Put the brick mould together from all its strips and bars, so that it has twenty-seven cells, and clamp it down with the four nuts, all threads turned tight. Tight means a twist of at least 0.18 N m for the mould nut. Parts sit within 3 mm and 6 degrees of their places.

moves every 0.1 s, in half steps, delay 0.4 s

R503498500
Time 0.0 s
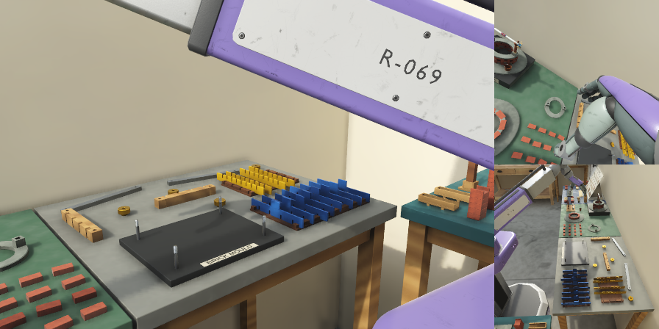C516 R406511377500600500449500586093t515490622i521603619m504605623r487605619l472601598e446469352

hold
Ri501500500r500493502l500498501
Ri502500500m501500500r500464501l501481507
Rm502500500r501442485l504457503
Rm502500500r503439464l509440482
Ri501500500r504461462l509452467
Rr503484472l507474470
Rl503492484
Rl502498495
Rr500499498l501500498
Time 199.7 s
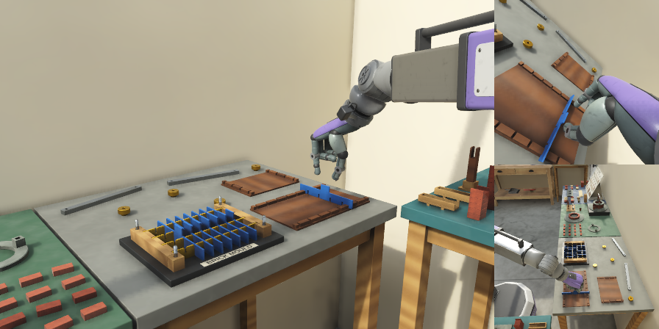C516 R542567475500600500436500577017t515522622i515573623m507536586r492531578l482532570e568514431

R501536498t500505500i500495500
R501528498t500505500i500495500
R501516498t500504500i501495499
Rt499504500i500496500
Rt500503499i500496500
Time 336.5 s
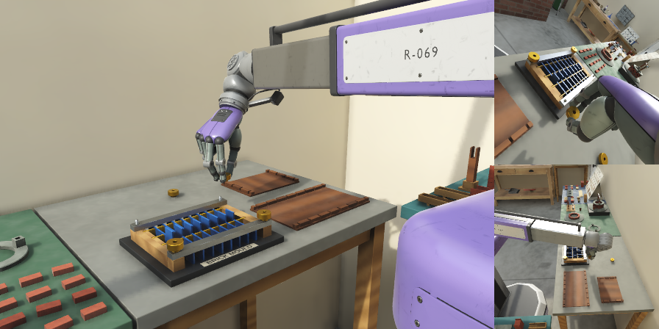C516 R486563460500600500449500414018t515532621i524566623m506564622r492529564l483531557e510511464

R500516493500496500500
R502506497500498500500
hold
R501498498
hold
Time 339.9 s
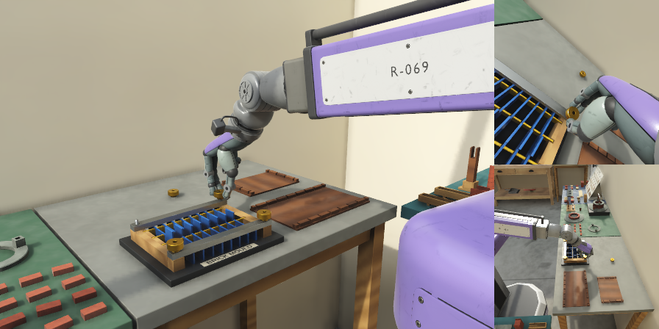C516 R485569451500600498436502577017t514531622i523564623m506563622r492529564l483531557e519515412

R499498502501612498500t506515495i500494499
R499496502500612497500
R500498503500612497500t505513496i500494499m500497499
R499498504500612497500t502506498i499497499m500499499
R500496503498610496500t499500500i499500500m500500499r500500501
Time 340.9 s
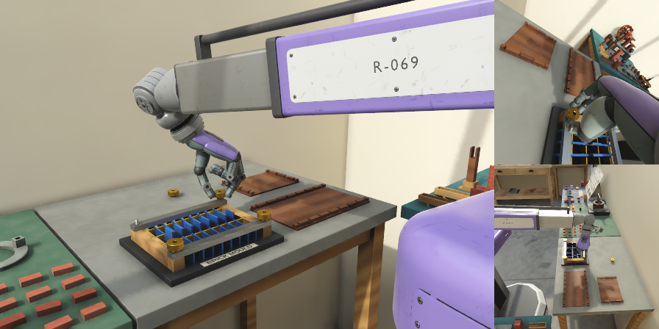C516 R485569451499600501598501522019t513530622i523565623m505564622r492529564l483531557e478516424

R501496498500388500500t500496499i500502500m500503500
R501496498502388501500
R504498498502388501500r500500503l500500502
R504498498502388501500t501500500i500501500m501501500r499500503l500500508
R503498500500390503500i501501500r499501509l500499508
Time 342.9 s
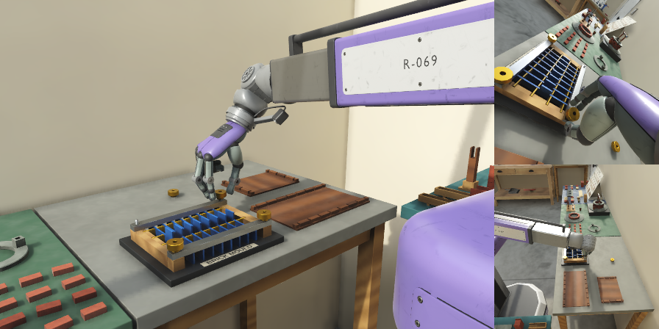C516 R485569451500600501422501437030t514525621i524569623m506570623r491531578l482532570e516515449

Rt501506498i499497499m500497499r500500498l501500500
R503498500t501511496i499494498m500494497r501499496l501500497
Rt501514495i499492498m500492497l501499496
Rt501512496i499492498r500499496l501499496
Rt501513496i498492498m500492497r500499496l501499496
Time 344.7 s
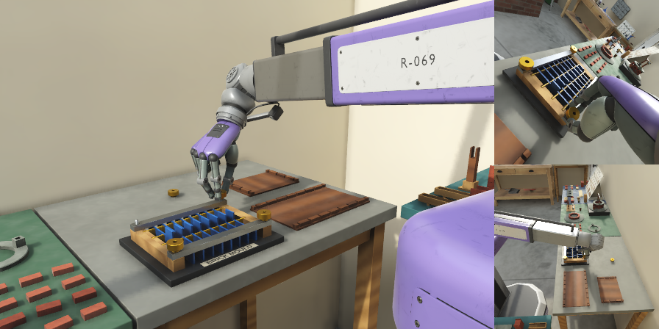C516 R485569451501600500432500426017t514531621i524564623m506563623r492528566l483531557e513516452

R503498500503614500500r500501498
R502498497503612500500t503512496i499492498m500494498
R501498498503608500500i499491498
R501498498503604500500t502513496
R500498497503602500500
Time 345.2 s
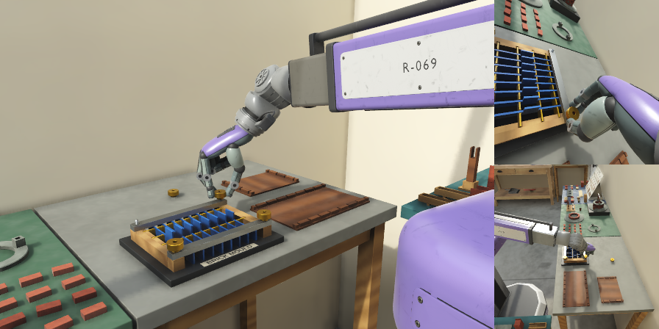C516 R485569451500600498401501517017t514531621i524565623m506562622r492529565l483531556e525515429

R498498499503606500500
R500498500503608500500
R500498500501610498500
R499498502501612498500
R499498502502612497500
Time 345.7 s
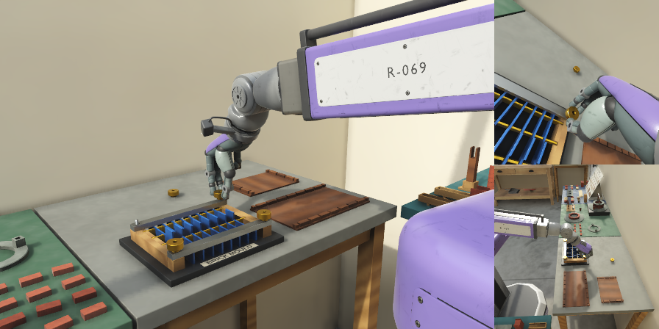C516 R485569451500600498449501586017t515531621i524564623m506562622r492529564l483531556e516515409

R499498502501614496500t505514495i498493499
R500498503500612497500i498494499m500495498
R500498503498612499500t502507498i499497499m500498499
R500498503498612499500t499500500i501500500m500501500r500500501
R500498503500556497500t500499500i501501500r500500501
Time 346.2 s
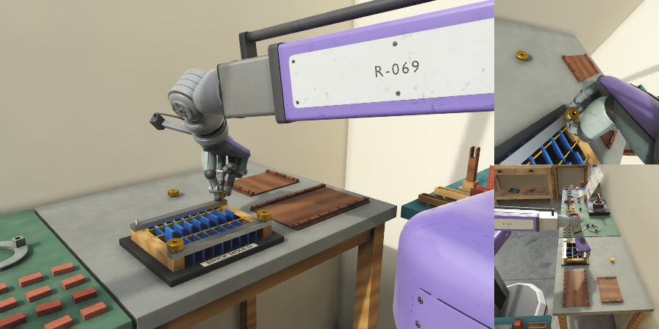C516 R485569451499600500551501586017t513531622i524563623m506561622r492529564l483531556e493515409

R502498501500472497500i501502500r500500499
R503498500500410500500t502500500m500500499r500500499
R504498498500390500500t501499500i500502500m500501500
R503498500500386500500t500496500i500504500m500504500
R501498498500388500500i500503500
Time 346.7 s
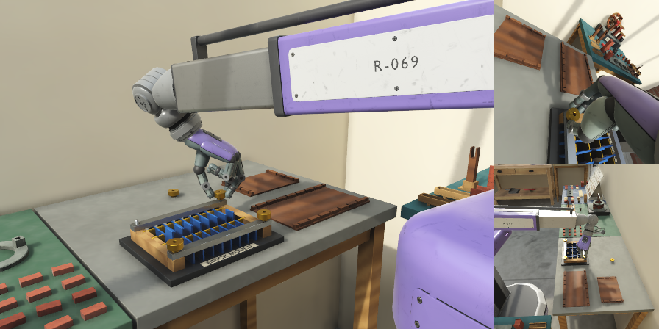C516 R485569451499600500599501517019t511529622i524563623m506563623r492529565l483531556e477516426

R503496500502388501500i500501500
R503496500500388503500t501499500i500501500m500502500r500500503l500499504
R503498500500390503500t501500500i499501500m500502500r499501507l500500508
R503498500500392503500t502501500i499502500r499501505l500500506
R503498500500394503500r499500503l499502509
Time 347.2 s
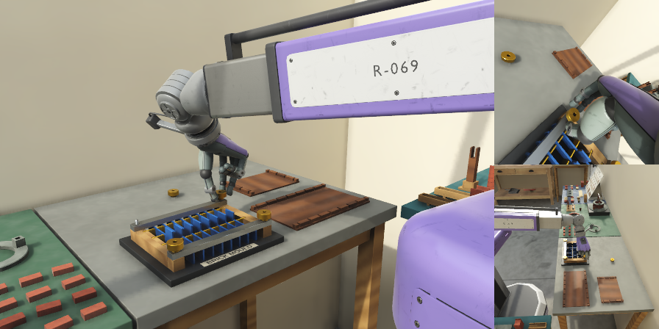C516 R485570451500600499557501582026t513526622i525567623m506566623r492529565l483531556e493515409

R504496501502396504500r500501503
R503498502500396503500m501501500r500501503
R502498501500394503500r500501503l501501504
R502498501500388503500r500501503l501501502
R502496501498388503500r500501503l501501502
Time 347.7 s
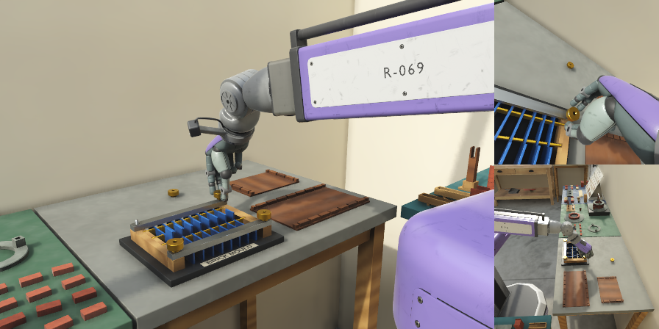C516 R485570451501600499463502593029t514525622i524569623m506569623r492530571l483530563e516515409

R500496500498386503500
R499498502498386503500
R500498500497386500500l500500501
R502496501497388500500
R502496501497386500500t500503500i500496500m500498500
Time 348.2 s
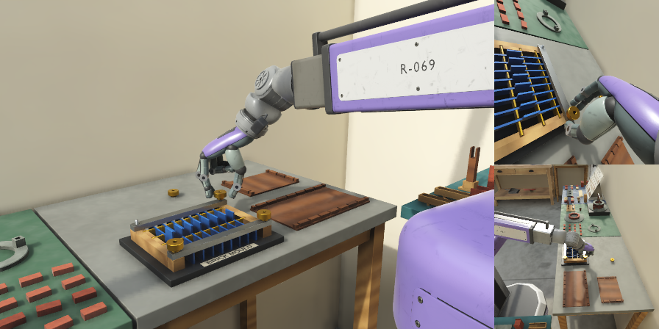C516 R485569451501600501401501514030t515525622i524570623m507570623r492531577l482532569e525515429

R502498501498386499500t500505500i500494500m500496500
R500498500498406499500i500494500m500496500
R500496500498446499500t500504500m500496500
Rt500503500i500498500m500496500
R503498500498496499500t500504498i499495499m499499499r500499499l501500499
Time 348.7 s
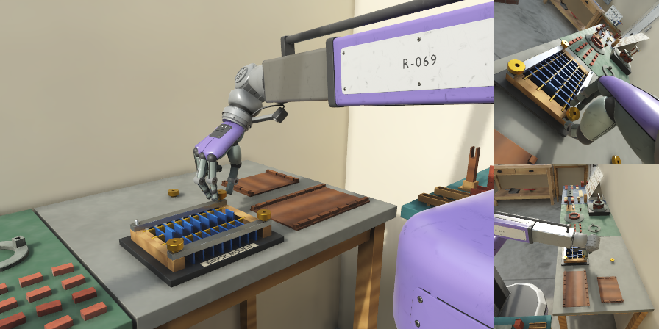C516 R485569451500600501435500424029t515526622i524569623m507570623r492532578l482532571e513516452

R503498500t501509496i499492498m499496498r500499496l501499497
Rl502499496
R503498500500518500500t501509498i499493499r500499496l502499496
R503496500500558500500r500499496l502500496
R503496500500594500500t501509498r500499496l501499496
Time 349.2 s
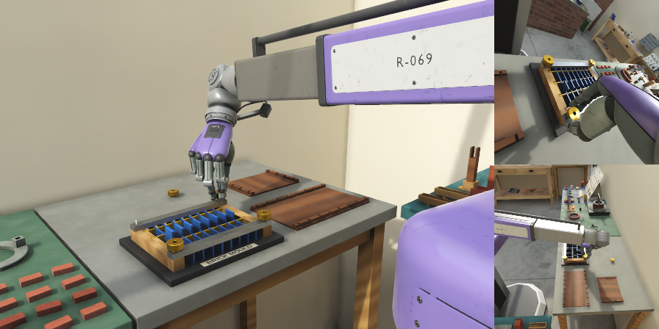C516 R485569451500600500474500404020t515530622i524565623m507566623r492532578l482532571e502516458

R501498498500608500500i498492498m500496499r500499496l501499496
R501498498502610501500t502511496m500495498r500499496l501499496
R501498498502612501500t502512495i498491498m500495498r500499496
R503498500502612501500t502513495r500499496l500500498
R502498501502610501500r500499496l500501498
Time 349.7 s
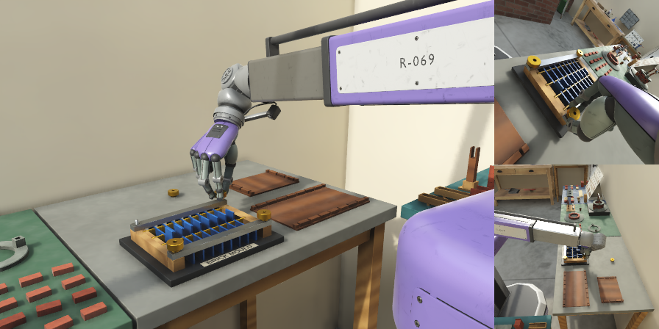C516 R485569451501600500450500414018t515532621i524564623m506565622r492530573l483531565e510516454

R502498501502612501500t501513496r500500496
R502498501502612501500
R502498501503610500500
R502498501503604500500t500512496i498490498r499500497l500500499
R502498501502602501500
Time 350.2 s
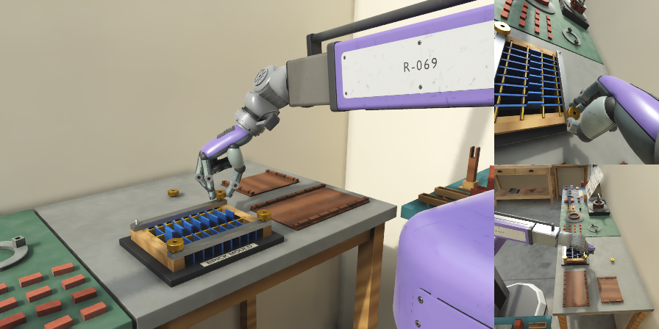C516 R485570451501600499400501505017t515532621i524564623m506564622r492528567l483530559e525515432

R502498501502604501500
R502498501501606498500
R503498502501608498500
R503498502501612498500
R503498502501612498500
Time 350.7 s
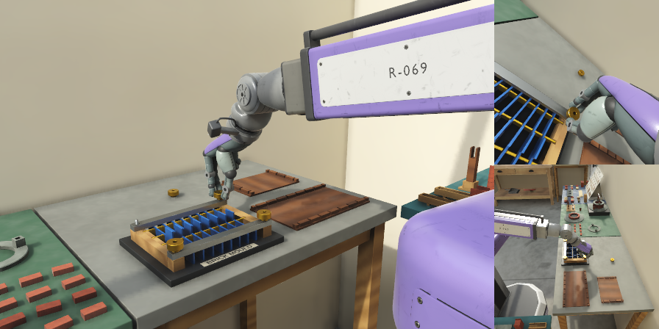C516 R485570451500600499440501580017t515532621i524564623m506564622r492528565l483531557e518515410

R503498502501612498500
R504498501500612500500t502514495i499493498m501497499
R504498501498612499500t502511497i499495499m500498500
R504498501498612499500t501504499i500499500m500499500r500500499
R504498501498598499500t501500500i500501500m499500500r500500501
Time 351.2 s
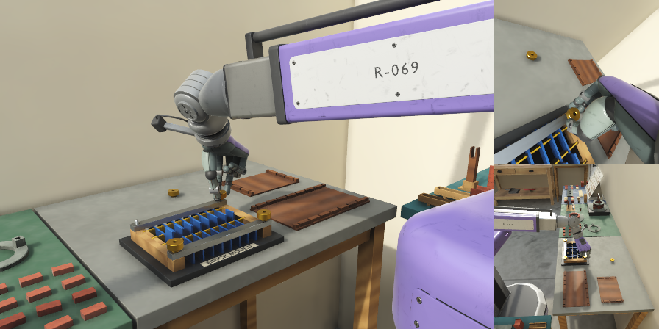C516 R485570451499600500540501591017t514531622i524562623m506564621r492528564l483531556e496515407

R503498500497522500500t501500500m500501500r499500500
R503498500497442500500t501500499i499501500r500500499
R504498498497398500500t500500499i499502500m500501499r500500499
R503498500500388500500t499497499i500504500m500503499
R503500500500386500500t499496500i500504500m500504500
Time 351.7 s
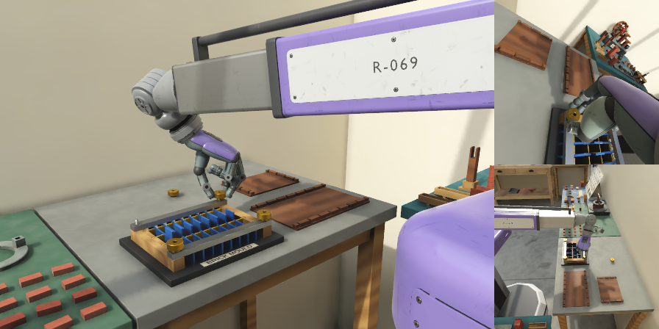C516 R485570451500600501597500526018t513530622i524562623m506564622r492528564l483531556e477516425

R504498498500386503500m500502500
R503498500500386503500t500499501i500504500m500501501r500500503l500501504
R503498500500388503500t501500500r500501506l500500505
R503498500500388503500t501501500m501501501l500501509
R503498500500392503500m501501501r499502509l500500505
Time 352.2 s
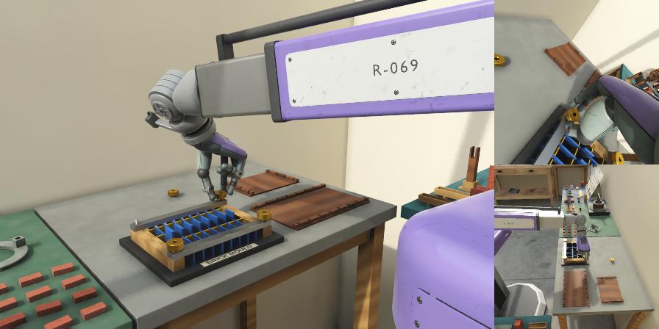C516 R485570451500600500567500575025t514526621i524566623m506567621r492528564l483530556e490516410

R503498500502396504500l500500506
R503496502501398506500m500501500r499502505l500500505
R503496502499396504500r500501503l500502506
R502496504499390504500l500501502
R500496503499388504500l500501502
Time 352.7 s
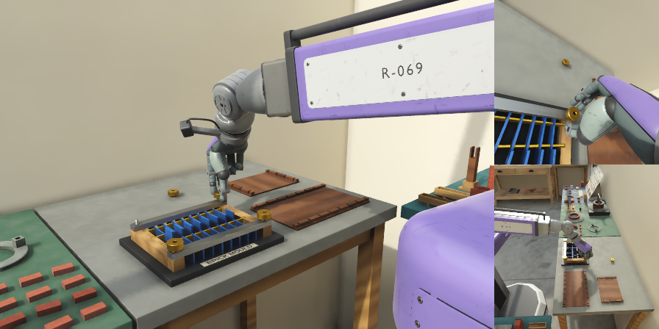C516 R485570451502600499464502593030t514525622i524570623m506569623r492529572l482531564e514515408

R500496503499388504500
R500496503498388503500
R500496503499386502500
R500496503499388502500
R502496501499390502500i500498500
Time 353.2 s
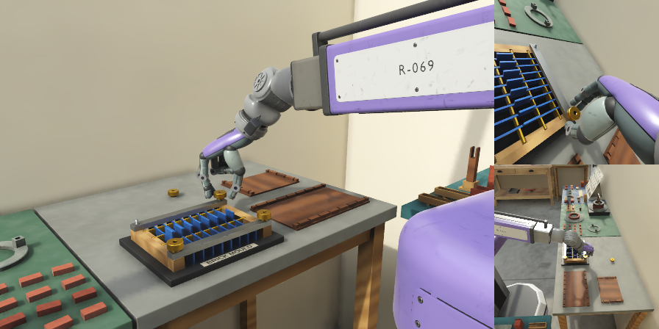C516 R485570451501600500403501525030t514525622i524570623m506570623r491531578l482532569e525515426

R502496501497386500500t501504500i500495500m500496500
R500498503497388500500i500494500
R500498503497420500500t500504500i500494499m500496500
R500496500497464500500t500504500m500495500
Ri500499500
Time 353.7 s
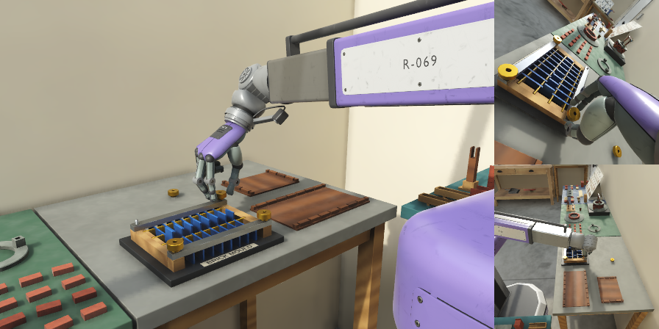C516 R485570451501600501420501440030t514525622i524570623m506570623r491531578l482532570e515516450

Rt500502499i499499500m500499499
R502498501t501507498i499496500m500498499r500499497l501500499
R502498501500530500500t501509497i499494499m500496498r500499496l502499496
R503498500500574500500t501509497r500499496
R503498500502602501500t501510497i499493498m499493498r500499496l502499496
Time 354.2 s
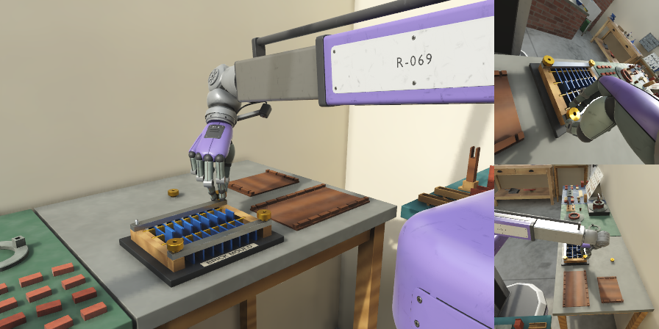C516 R485569451500600500474500404020t515529622i524564623m506565623r491531578l482532570e502516457

R503498500502610501500t501510497i499493499r500499496l501499496
R503498500500612503500t501512496i499492498m500492497r500499496l501499496
R502498501500614503500t501513496i498491498m500492497r500499496l501499496
R502498501502614501500r500499496
R502498501503612500500r500499496l500500498
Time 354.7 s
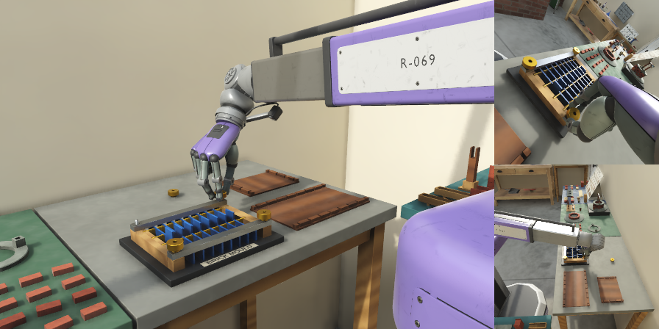C516 R485570451501600500436500423018t515531621i524563623m506565623r491530575l483531565e512516453

R503498500503610500500r500499496
R503498500502610501500
R502498501502608501500r500500496l500501499
R502498501502604501500
R502498501501602498500
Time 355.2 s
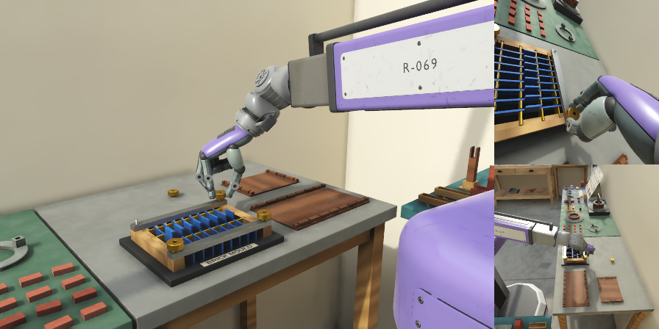C516 R485570451501600499401501514017t516531621i524563623m506564623r492528569l484529560e525515430

R502498501501604498500
R503498502501608498500r500500497l501501500
R503498502503610500500
R503498502501610498500
R504498501501614498500
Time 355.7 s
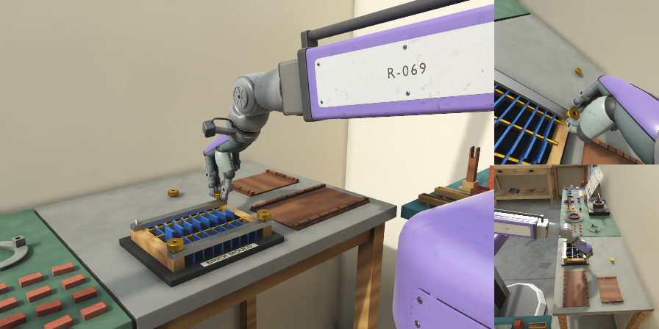C516 R485570451500600499453501589017t516531622i524563623m506564623r492528566l483530557e517515409

R504498501501614498500
R504498501498612499500
R504498501498612499500t500508497i499496499m500497499
R504498501498614499500t500501500i500499500m500499500r500500499l500500501
R503498500498572499500t501500500i500501500m500501500r500500501l500499500
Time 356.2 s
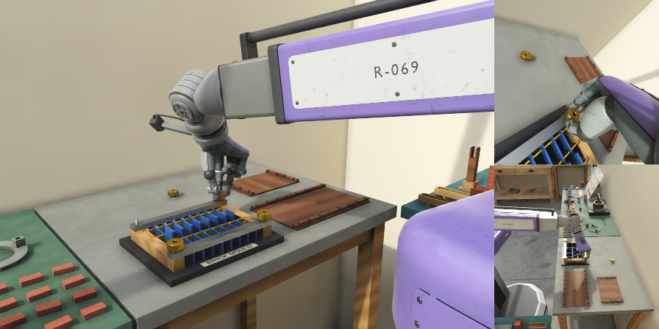C516 R485570451499600500548500588017t515531622i524562623m506564623r492528565l484531556e494515408

R503500500497488500500t501500500i500502500m500501500r499500500l501500500
R503500500497420500500t501500500m500501500r500500499l501500500
R504498498498392499500t500499500i500502500m500501500r500500499l500501500
R504498498500388500500t500496500i500505500m500505500
R504498498499386502500t499496499i500506500m500504500r500500503l500500506
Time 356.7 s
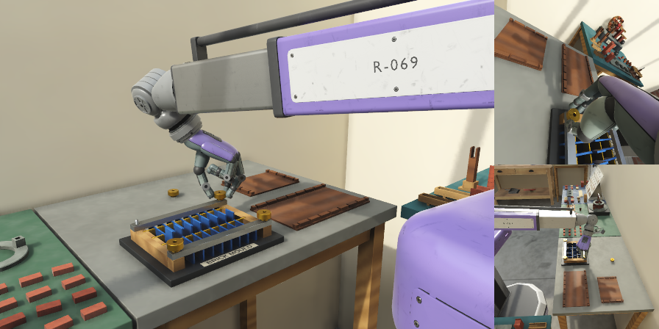C516 R485570451500600501598500519019t514529622i524562623m506564623r492528565l483531556e477516425

R503498500499386502500t500498500i500505500r499502509l500499508
R501498498500386503500l499500506
R503498500500390503500t500501500r500501505l499501508
R503498500500392503500r500501503
R503498500502392504500r500501503l500501502
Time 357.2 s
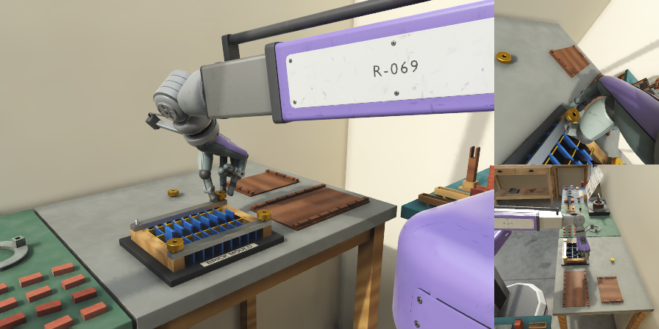C516 R485570451500600499552500586028t515525622i524567624m506569623r492528566l483531557e492516409

R504496501502396504500l500501502
R505496504500396503500r500501502l500501502
R502496504500392503500l500500504
R500496503499388504500l500500503
R502496501499388504500
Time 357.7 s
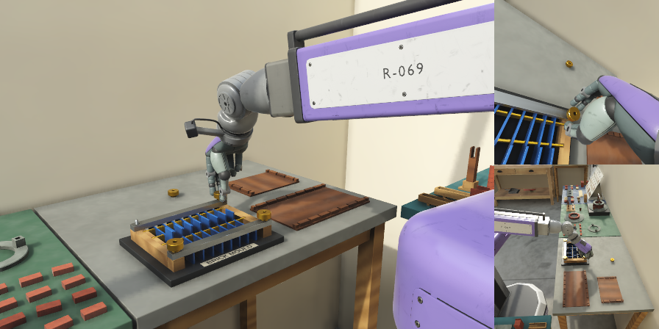C516 R485570451501600499466502594030t515525622i524570623m506570623r492530575l482532567e515515409

R500498503499388504500
R500498503498386503500
R500496503499388502500
R503496502499388502500
R502496501497388500500t500502500i500496500m500498500
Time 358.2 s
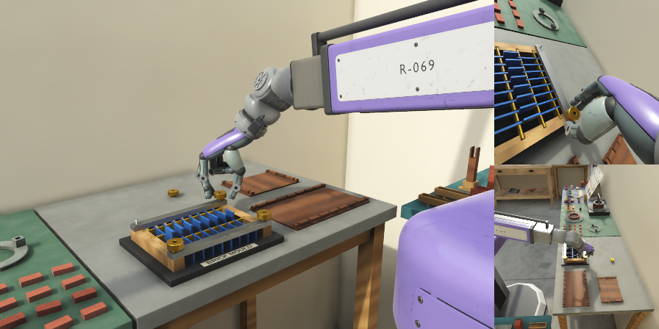C516 R485570451501600500402501518030t515525622i524570623m506570623r492531578l482532570e525515428

R502496501497388500500t500505500i500493500m500495500
R499496502497398500500i500493500m500495500
R500498503497436500500t500504500m500495500
R502498501t499500500m500499500
R503498500499496502500t500506498i499495499m500497499r500500499l501500499
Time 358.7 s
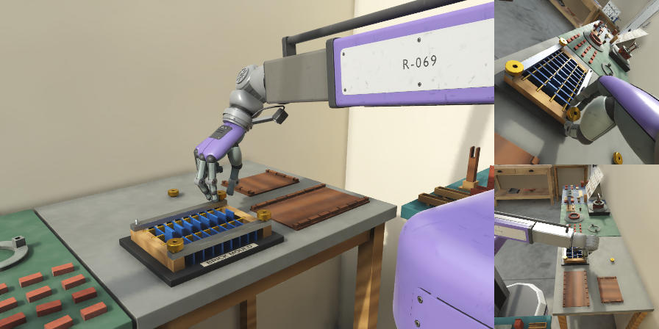C516 R485570451501600501425501434030t515525622i524570623m506570623r492531578l482532570e513516452

Rt501511496i499493498m500495497r500499496l501499496
Rt501510497i499494499m500495498l502499496
R502498501500510500500t501510497i499493499m500495498r500499496l502499496
R503498500500548500500r500499496l502500496
R503498500500588500500r500499496l501499496
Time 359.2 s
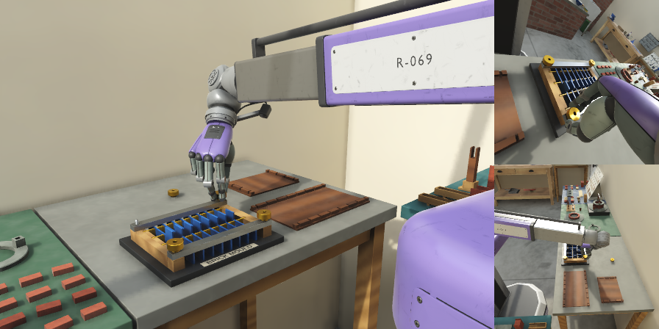C516 R485570451500600500474500404020t515529622i524564623m506565623r492531578l482532570e502516458

R503498500500608500500t501510497i499493498m500494498r500499496l501499496
R502498501502612501500t501512496i499492498m499492497r500499496l501499496
R502498501502612501500t501513496r500499496
R502498501502610501500r500499496
R502498501502610501500r500499496l500501499
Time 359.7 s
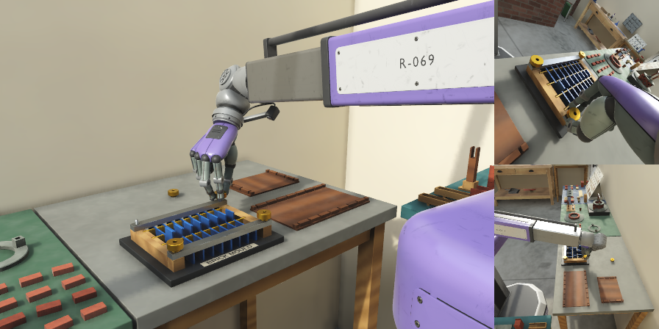C516 R485570451501600499453500412018t515531621i524563623m506565623r492530573l484531564e510516455

R502498501502610501500r500500496l500501499
R502498501503612500500
R502498501503610500500i498491498r500500497l500501499
R502498501502606501500
R502498501502602501500
